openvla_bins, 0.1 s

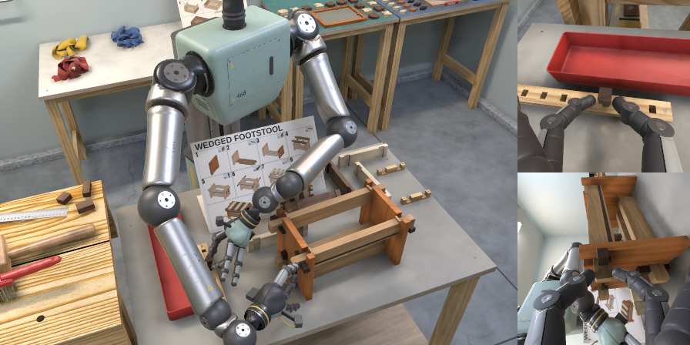R 90 262 1216, 57 -47 67, -1 82 58, 22, tips 0 -20 145, 23 102 129, 0 19 147, -23 102 129. L -131 253 1370, -64 75 15, -41 -51 76, 21, tips 0 21 145, 23 -102 129, 0 -18 147, -23 -102 129. Base. Camera 1995, -3 -76 -65

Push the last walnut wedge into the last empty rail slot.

128 128 128 128 128 128 46 128 128 128 128 128 128 128 128 128 128 128 128 127 128 128 128 128 128 31 128 126 128 128 128 128 128 130 128 128 128 128 128 128 128
